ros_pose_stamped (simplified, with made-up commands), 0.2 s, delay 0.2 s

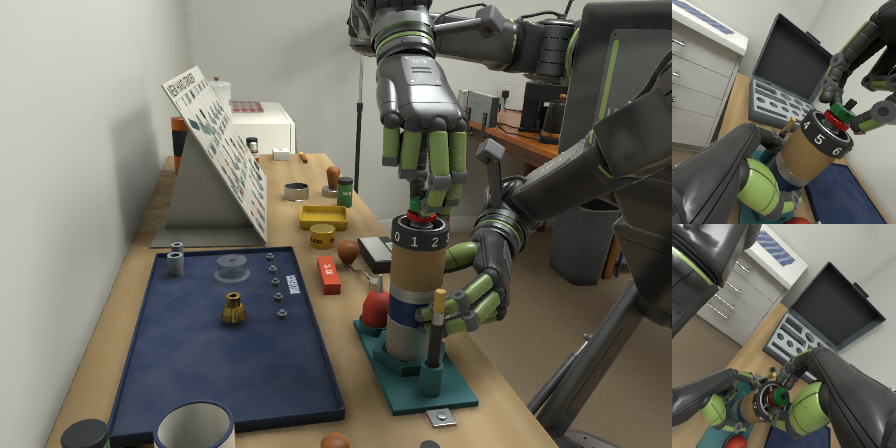R 520 24 194, 1 -1 -100, 34 94 0, 31, tips 14 24 124, 24 70 125, 7 69 125, -10 42 60, -22 40 55. L 519 25 73, 90 -23 -38, -24 -97 0, 47, tips 15 -15 124, 24 -77 125, 7 -78 125, -10 -42 56, -22 -42 51. Base. Camera 859 405 350, -49 -80 -35, -86 51 3
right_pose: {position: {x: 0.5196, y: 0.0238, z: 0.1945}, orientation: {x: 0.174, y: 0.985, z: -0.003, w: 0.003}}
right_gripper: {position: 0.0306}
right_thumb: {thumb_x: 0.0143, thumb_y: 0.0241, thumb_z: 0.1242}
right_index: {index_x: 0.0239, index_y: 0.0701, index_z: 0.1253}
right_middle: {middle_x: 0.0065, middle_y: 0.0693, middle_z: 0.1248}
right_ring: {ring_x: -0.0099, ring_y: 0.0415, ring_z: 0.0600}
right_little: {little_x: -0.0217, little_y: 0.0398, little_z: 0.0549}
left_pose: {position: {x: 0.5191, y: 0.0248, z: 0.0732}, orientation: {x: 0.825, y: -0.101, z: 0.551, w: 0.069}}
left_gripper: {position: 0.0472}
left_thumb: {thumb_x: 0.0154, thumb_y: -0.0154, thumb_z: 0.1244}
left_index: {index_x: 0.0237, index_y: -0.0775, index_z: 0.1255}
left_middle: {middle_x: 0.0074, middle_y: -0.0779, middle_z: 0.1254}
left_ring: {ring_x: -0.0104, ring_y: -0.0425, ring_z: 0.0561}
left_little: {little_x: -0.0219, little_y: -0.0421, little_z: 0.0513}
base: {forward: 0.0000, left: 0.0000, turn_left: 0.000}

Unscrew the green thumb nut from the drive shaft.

right_pose: {position: {x: 0.5206, y: 0.0245, z: 0.1960}, orientation: {x: 0.509, y: 0.861, z: 0.002, w: 0.001}}
right_gripper: {position: 0.0305}
right_thumb: {thumb_x: 0.0146, thumb_y: 0.0242, thumb_z: 0.1240}
right_index: {index_x: 0.0238, index_y: 0.0702, index_z: 0.1253}
right_middle: {middle_x: 0.0065, middle_y: 0.0697, middle_z: 0.1255}
right_ring: {ring_x: -0.0099, ring_y: 0.0415, ring_z: 0.0640}
right_little: {little_x: -0.0209, little_y: 0.0395, little_z: 0.0581}
left_pose: {position: {x: 0.5182, y: 0.0239, z: 0.0714}, orientation: {x: 0.827, y: -0.103, z: 0.549, w: 0.070}}
left_gripper: {position: 0.0323}
left_thumb: {thumb_x: 0.0149, thumb_y: -0.0472, thumb_z: 0.1164}
left_index: {index_x: 0.0217, index_y: -0.0594, index_z: 0.1213}
left_middle: {middle_x: 0.0058, middle_y: -0.0611, middle_z: 0.1207}
left_ring: {ring_x: -0.0102, ring_y: -0.0424, ring_z: 0.0562}
left_little: {little_x: -0.0212, little_y: -0.0412, little_z: 0.0520}
base: {forward: 0.0000, left: -0.0001, turn_left: 0.000}
